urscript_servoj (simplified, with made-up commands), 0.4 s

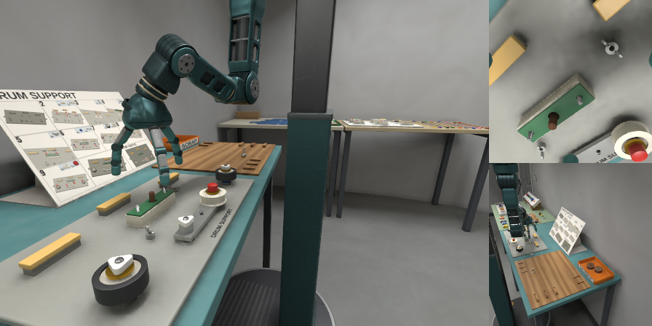R joints -81 1 109 -32 -86 -128, 192 324 80, 0 0 -100, -91 -41 0, 146, tips 0 -81 153, 70 41 153, -70 41 152. Torso joints 824. Base. Camera -168 720 234, 33 -90 -28, -94 -34 -1
servoj([-1.4085, 0.0154, 1.9016, -0.5645, -1.4954, -2.2410])
rq_move(4)
set_thumb([0.000, -0.081, 0.153])
set_index([0.070, 0.041, 0.153])
set_middle([-0.070, 0.041, 0.152])
set_torso([0.824])
set_base([0.000, 0.000, 0.0000])

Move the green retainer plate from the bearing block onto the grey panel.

servoj([-1.4326, 0.1497, 1.7291, -0.6416, -1.5861, -2.0445])
set_thumb([0.000, -0.080, 0.153])
set_index([0.070, 0.040, 0.153])
set_middle([-0.070, 0.040, 0.153])
set_base([0.000, 0.000, 0.0003])
